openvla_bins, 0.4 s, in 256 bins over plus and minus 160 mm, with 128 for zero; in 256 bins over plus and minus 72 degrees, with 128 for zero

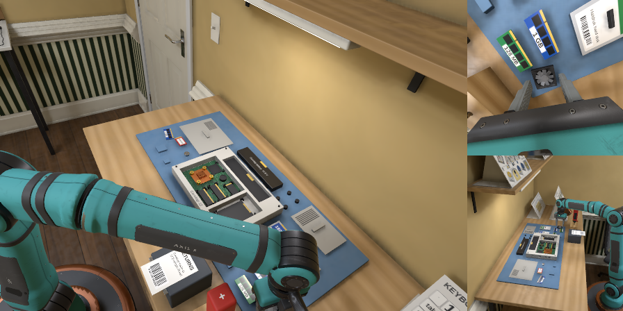R 91 353 670, -9 74 67, 95 -15 29, 54. Base. Camera 743, 8 -74 -67

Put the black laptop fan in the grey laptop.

127 135 134 128 128 128 125 128 128 128
